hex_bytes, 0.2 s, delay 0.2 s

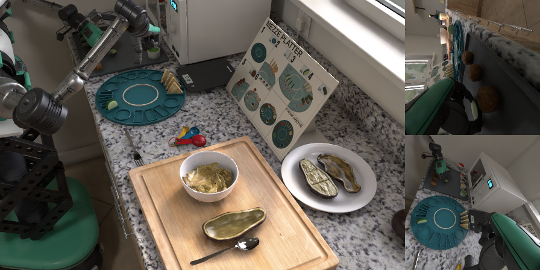R -179 683 1087, 0 100 0, 12 0 99, 29, tips 16 16 107, 16 78 108, 6 43 75, -10 41 66, -21 39 59. L -389 957 1571, 64 72 27, -39 0 92, 21, tips 14 -22 124, 15 -73 125, 6 -44 66, -10 -40 59, -21 -39 54. Base. Camera 973, 0 67 74, 100 0 0

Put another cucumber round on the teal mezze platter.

800800800800800800B2A8008008008008008008008008008008008008008008006F47EA6DC7F18247EAEE28008008008008008008007F37ED7F47F77FD800800800800800800
